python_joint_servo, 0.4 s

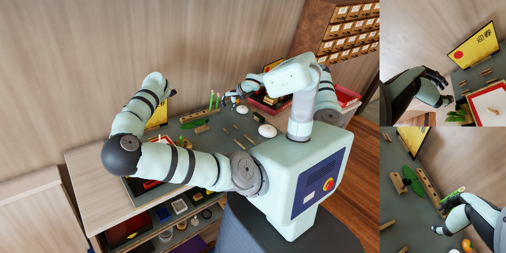R joints 106 74 -92 113 -126 58 -140, 568 -187 914, 0 1 -100, 95 31 0, 31, tips 13 18 104, 20 61 105, 5 61 105. L joints 145 98 -114 121 -125 90 -136, 498 321 1058, 0 1 -100, -94 -34 -1, 22, tips 13 -22 105, 20 -57 105, 5 -57 105. Torso joints 163. Base. Camera -178 564 1584, 65 -44 -62, -53 -85 5
right.servo_j([1.843, 1.291, -1.601, 1.967, -2.204, 1.019, -2.442])
right.gripper.move(0.031)
right.move_thumb(0.013, 0.018, 0.104)
right.move_index(0.020, 0.061, 0.105)
right.move_middle(0.005, 0.061, 0.105)
left.servo_j([2.526, 1.716, -1.992, 2.117, -2.180, 1.566, -2.381])
left.gripper.move(0.022)
left.move_thumb(0.013, -0.022, 0.105)
left.move_index(0.020, -0.057, 0.105)
left.move_middle(0.005, -0.057, 0.105)
torso.move(0.163)
base.move(0.000, 0.000, 0.000)

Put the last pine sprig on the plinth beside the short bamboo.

right.servo_j([1.839, 1.300, -1.600, 1.970, -2.201, 1.011, -2.446])
left.servo_j([2.529, 1.707, -1.990, 2.120, -2.181, 1.574, -2.374])
base.move(0.001, 0.091, 0.001)
